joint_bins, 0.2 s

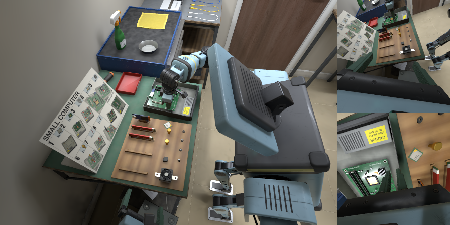R joints 114 45 -77 107 -91 100 -114, 495 -211 82, 1 0 -100, 7 100 0, 16. L joints 11 114 20 101 -15 65 -111, 471 316 247, 14 -80 -58, -87 18 -46, 110. Torso joints 380. Base. Camera 374 424 911, 11 -57 -81, -98 -20 0

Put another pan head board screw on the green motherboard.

131 114 123 144 131 125 158 37 128 128 128 128 128 128 128 255 128 128 128 128
